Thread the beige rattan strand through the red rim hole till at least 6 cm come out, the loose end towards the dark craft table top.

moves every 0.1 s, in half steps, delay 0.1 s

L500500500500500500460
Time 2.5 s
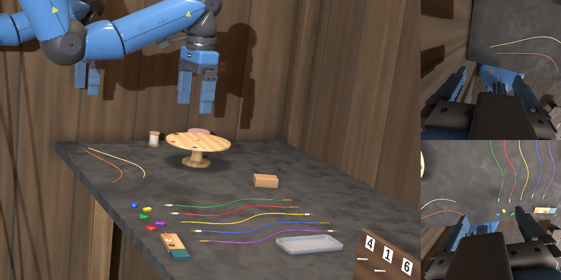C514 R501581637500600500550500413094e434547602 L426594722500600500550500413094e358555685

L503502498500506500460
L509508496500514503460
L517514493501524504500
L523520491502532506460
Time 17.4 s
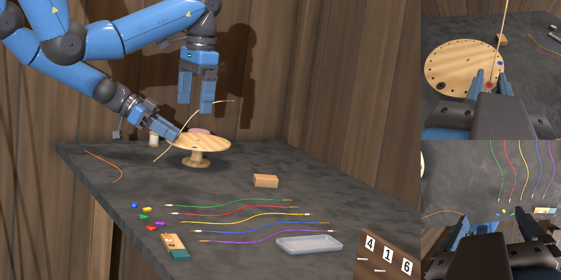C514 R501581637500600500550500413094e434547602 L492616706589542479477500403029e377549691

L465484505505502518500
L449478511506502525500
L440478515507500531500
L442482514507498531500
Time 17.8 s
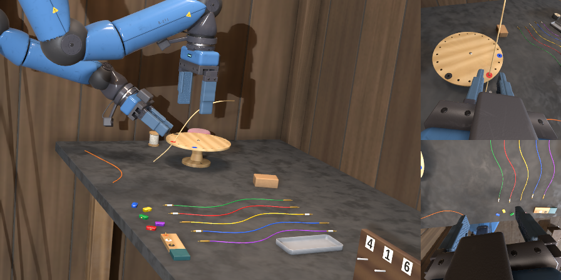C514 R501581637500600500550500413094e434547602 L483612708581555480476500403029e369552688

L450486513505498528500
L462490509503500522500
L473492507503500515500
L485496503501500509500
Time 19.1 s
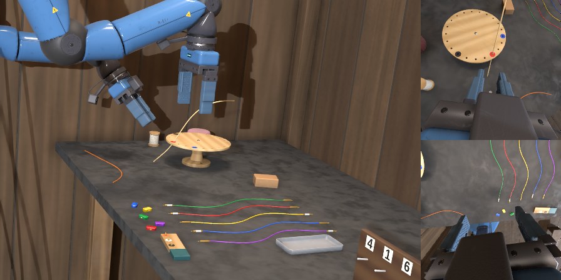C514 R501581637500600500550500413094e434547602 L472609711568572484477500403029e361554685

done
